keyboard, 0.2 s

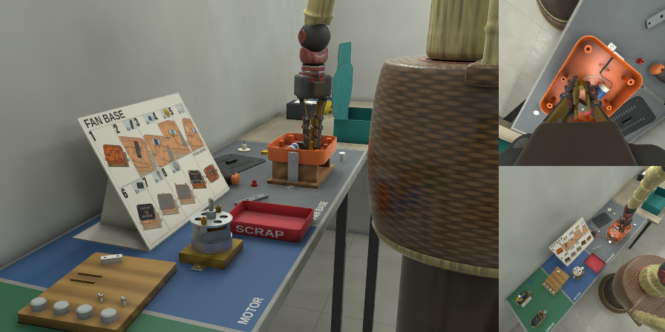R 170 307 1362, 0 100 0, -96 0 -30, 10. Base. Camera 414, 0 27 96, 100 0 0

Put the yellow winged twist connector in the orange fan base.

> f5 x4
